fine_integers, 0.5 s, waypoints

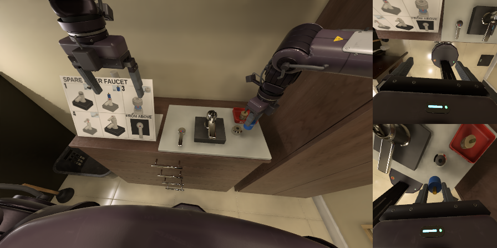R 489 -213 172, 0 0 -100, 61 -79 0, 34. L 382 224 357, 0 0 -100, 0 -100 0, 110. Base. Camera 130 9 559, 62 8 -78, 13 -99 0
48877,-21330,17242,-29706,-10210,17,3376,38216,22434,35706,-31411,-4,23,11000,0,0,0

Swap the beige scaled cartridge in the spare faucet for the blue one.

51575,-10903,21242,-29738,-10192,70,0,38334,22506,35633,-31421,0,16,11000,37,-49,-6
